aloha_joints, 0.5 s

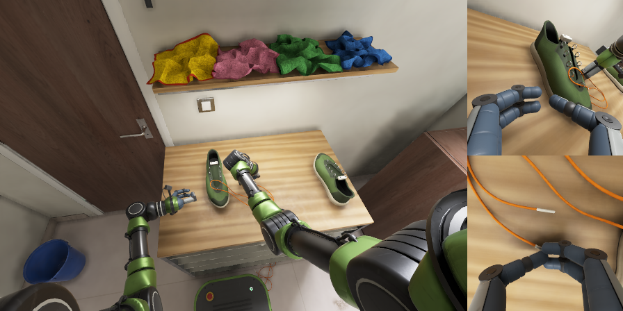R joints -16 21 62 -41 -89 -82, 581 -158 897, -1 -2 -100, -18 98 -2, 0, tips 0 -4 128, 12 4 131, -12 3 130. L joints 15 -1 79 82 -93 27, 531 121 963, 61 -62 -50, -46 -79 41, 10, tips 0 14 130, 12 -13 130, -12 -13 130. Torso joints 790. Base. Camera 107 -10 1787, 59 -9 -80, -15 -99 0
[0.263, -0.019, 1.375, 1.439, -1.628, 0.470, 0.08, 0.000, 0.014, 0.130, 0.012, -0.013, 0.130, -0.012, -0.013, 0.130, -0.273, 0.369, 1.090, -0.712, -1.550, -1.437, 0.00, 0.000, -0.004, 0.128, 0.012, 0.004, 0.131, -0.012, 0.003, 0.130, 0.790, 0.000, 0.000, 0.000]

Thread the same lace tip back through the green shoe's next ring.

[0.263, -0.019, 1.375, 1.440, -1.629, 0.470, 0.08, 0.000, 0.014, 0.130, 0.012, -0.013, 0.130, -0.012, -0.013, 0.130, -0.316, 0.400, 1.005, -0.708, -1.458, -1.439, 0.00, 0.000, -0.003, 0.127, 0.012, 0.003, 0.129, -0.012, 0.002, 0.130, 0.790, 0.000, 0.000, 0.000]
